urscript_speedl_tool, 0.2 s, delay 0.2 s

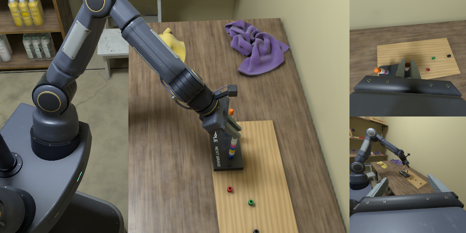R -258 782 258, 64 14 75, 76 -27 -59, 110. L 176 1017 709, 64 76 -11, -17 1 -99, 13. Base. Camera 1176, 0 80 60, 100 0 0

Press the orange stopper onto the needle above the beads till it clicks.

speedl(in_tool([0.000, 0.000, 0.000, 0.00, 0.00, 0.00]), a=5) # right
rq_move(0) # right
speedl(in_tool([-0.013, 0.001, 0.015, 0.00, 0.00, 0.00]), a=5) # left
rq_move(248) # left
set_base([0.000, 0.000, 0.00])
